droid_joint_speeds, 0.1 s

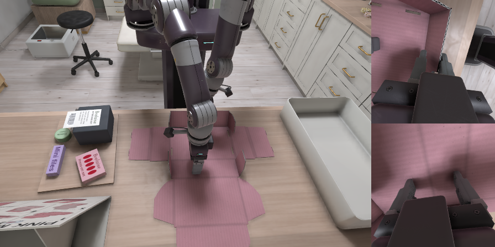R joints -19 72 7 55 0 46 -71, 563 -14 835, 0 0 -100, 100 0 0, 80. L joints -21 22 57 79 47 22 -115, 391 -5 870, 0 -30 -96, -100 3 -1, 27. Torso joints 756. Base. Camera 927 -103 1446, -65 9 -76, 8 100 5

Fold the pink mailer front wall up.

[0.00, 0.00, 0.00, 0.00, 0.00, 0.00, 0.00, 0.15, 0.02, 0.16, -0.18, -0.08, -0.20, 0.03, 0.20, 0.73, 0.001, 0.000, 0.000, 0.00]
